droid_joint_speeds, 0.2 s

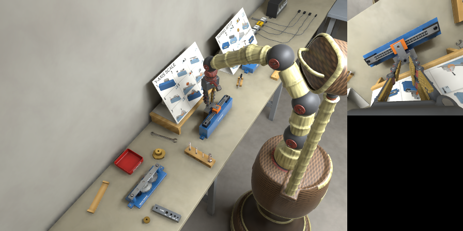R joints 12 4 28 94 0 53 16, 554 -112 146, 1 0 -100, 47 88 0, 26. Torso joints 166. Base. Camera 13 1050 1472, 38 -54 -75, -86 -51 -7

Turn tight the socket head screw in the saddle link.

[-0.03, -0.02, 0.01, 0.02, -0.01, -0.04, -2.14, 0.81, 0.000, 0.000, 0.000, 0.00]
